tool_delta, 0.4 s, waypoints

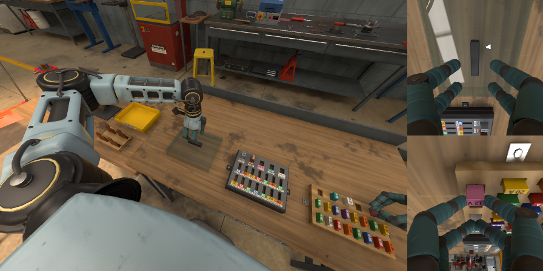R 601 528 85, -42 89 19, -41 0 -91, 17, tips 19 -16 130, 19 17 131, -19 7 127, -19 -6 126. L -37 472 366, 0 100 0, 42 0 91, 38, tips 19 27 131, 19 -27 131, -19 -27 131, -19 27 131. Base. Camera 585, 0 79 61, 100 0 0

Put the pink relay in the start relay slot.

R435498466500500500486t500507498i500488496m500501501r500500501 L500500500500500500499t500500499i500500500m500500500r500500500 B500500500
